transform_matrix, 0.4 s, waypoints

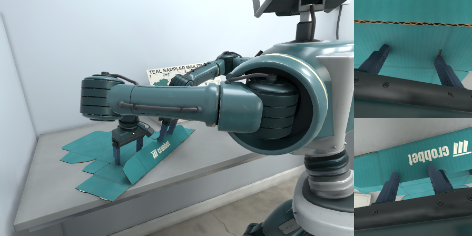R 467 -14 68, 38 3 -92, -9 100 0, 56. L 552 112 17, 22 -3 -97, 12 99 0, 89. Base. Camera -53 646 421, 54 -77 -33, -83 -56 -7
right matrix: -0.921 -0.088 0.379 0.467 -0.081 0.996 0.033 -0.014 -0.380 0.000 -0.925 0.068; gripper: 0.056
left matrix: -0.968 0.116 0.222 0.552 0.113 0.993 -0.028 0.112 -0.224 -0.002 -0.975 0.017; gripper: 0.089
base: 0.000 0.000 0.000

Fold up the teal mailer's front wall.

right matrix: -0.922 -0.089 0.377 0.471 -0.082 0.996 0.033 -0.012 -0.378 0.000 -0.926 0.050; gripper: 0.070
left matrix: -0.973 0.122 0.198 0.548 0.117 0.993 -0.035 0.116 -0.201 -0.011 -0.980 -0.003; gripper: 0.090
